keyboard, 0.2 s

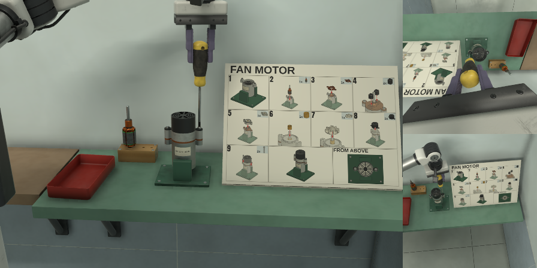R -2 172 981, 0 100 1, -99 0 -15, 33. Camera 472, 0 34 94, 100 0 0

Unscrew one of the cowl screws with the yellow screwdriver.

> d1 q26 x9
